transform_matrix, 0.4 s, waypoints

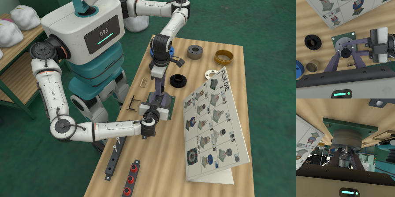R 429 30 81, -32 86 -39, -94 -35 0, 39. L 427 30 144, 0 0 -100, 27 -96 0, 50. Base. Camera 733 -473 824, -37 49 -79, 82 58 -3
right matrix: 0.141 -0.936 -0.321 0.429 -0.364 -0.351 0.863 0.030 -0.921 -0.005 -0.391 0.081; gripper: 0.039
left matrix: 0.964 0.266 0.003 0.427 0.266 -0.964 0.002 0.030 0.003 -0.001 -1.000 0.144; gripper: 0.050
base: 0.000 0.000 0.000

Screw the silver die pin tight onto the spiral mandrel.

right matrix: 0.143 -0.937 -0.320 0.429 -0.367 -0.350 0.862 0.029 -0.919 -0.006 -0.394 0.081; gripper: 0.029
left matrix: 0.418 0.908 0.002 0.427 0.908 -0.418 0.003 0.030 0.003 0.000 -1.000 0.145
